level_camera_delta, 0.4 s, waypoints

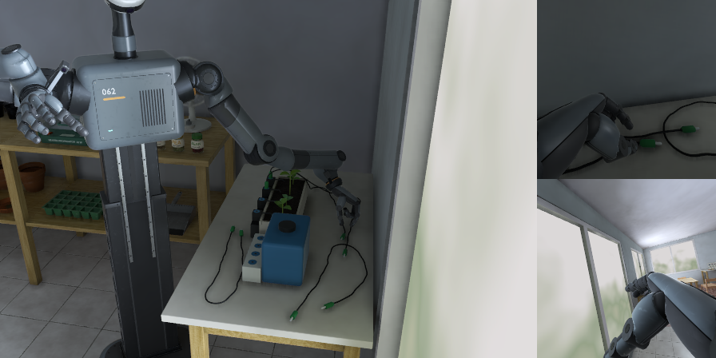R -406 361 992, 76 47 -45, -24 -44 -87, 96, tips 17 -13 122, 29 106 123, 6 107 125, -18 107 121. L 291 956 1648, -14 81 -57, -99 -12 7, 8, tips 17 -29 124, 25 -64 125, 6 -44 75, -13 -41 67. Base. Camera 997, 0 43 90, 100 -1 0

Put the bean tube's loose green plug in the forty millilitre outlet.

R500500500 L477510455501501504499t500500500i500501500m500501500r500500500 B500500500
